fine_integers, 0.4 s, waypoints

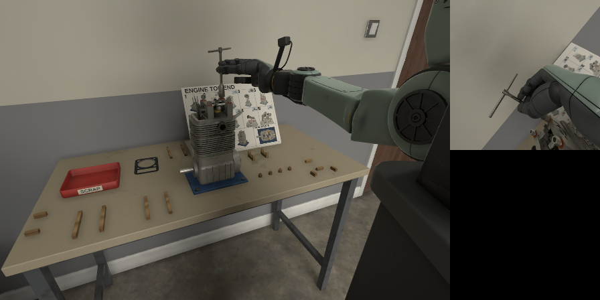R 526 283 1128, 14 99 0, 99 -14 1, 5, tips 19 42 149, 31 66 150, 8 67 150, -14 49 80. Base. Camera -214 221 1218, 89 7 -45, 8 -100 -1
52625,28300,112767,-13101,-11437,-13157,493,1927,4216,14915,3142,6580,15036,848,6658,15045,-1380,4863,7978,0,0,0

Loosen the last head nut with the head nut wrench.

52623,28306,112763,-13100,-11437,-13159,29,2027,4982,14619,2996,6248,14911,749,6452,14850,-1380,4862,7578,2,0,-2
